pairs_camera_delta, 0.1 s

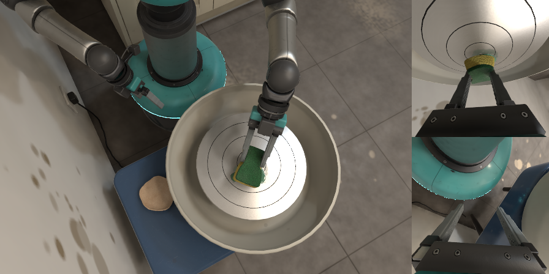R -174 -115 945, 34 32 89, 80 39 -45, 80. L 121 57 780, -19 82 54, 96 28 -8, 40. Camera 903, 1 -31 -95

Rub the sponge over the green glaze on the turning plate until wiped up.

R: position x=+0 y=+0 z=+0 | L: rotation rx=+0.0 ry=-0.1 rz=+0.0 grip=-2
